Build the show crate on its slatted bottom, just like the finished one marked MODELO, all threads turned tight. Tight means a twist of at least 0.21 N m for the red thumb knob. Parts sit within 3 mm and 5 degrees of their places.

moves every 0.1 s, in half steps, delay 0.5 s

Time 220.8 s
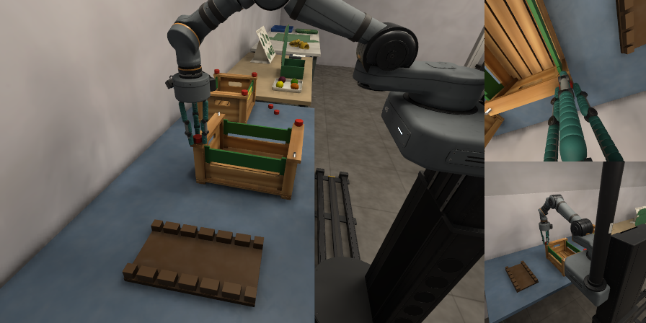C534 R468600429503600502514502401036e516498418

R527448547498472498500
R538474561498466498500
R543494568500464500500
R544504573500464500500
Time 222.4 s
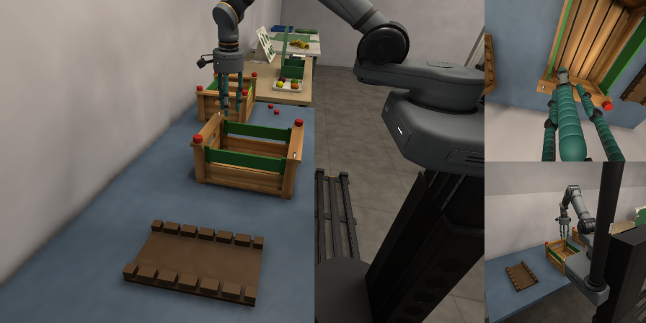C534 R493591472501600503580501440050e535484448

R542518570500464500500
R542518570500464500500
R542520570500464500500
R542520570502464500500
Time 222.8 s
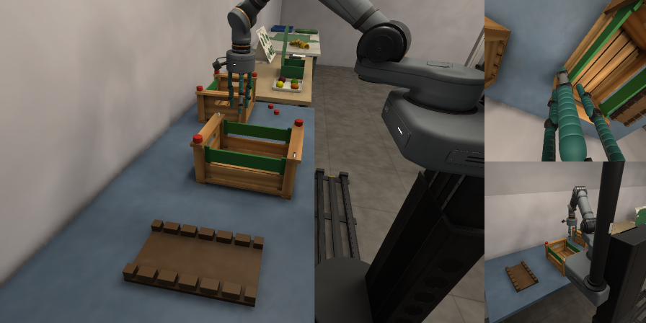C534 R503595487500600502593500464050e541487459

R542518570502464500500
R542518570500464500500
R543518568500466500500
R541518566500468500500
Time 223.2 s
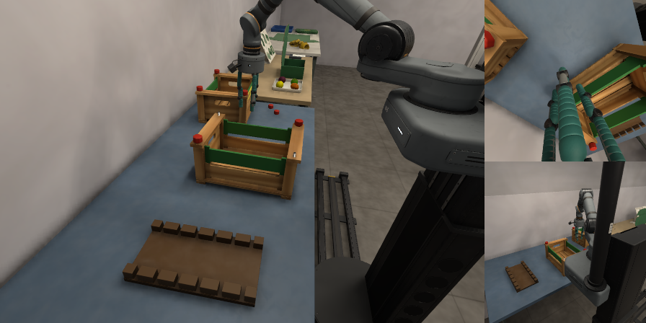C534 R512599503500600501600500491050e547491471

R535514557500472500500
R526510542502478500500
R515506526502486500500
R506504509
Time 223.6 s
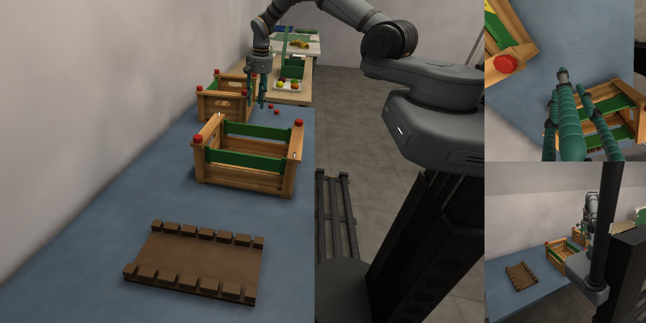C534 R521604519500600501598500519050e554498481

hold
hold
hold
B500497500
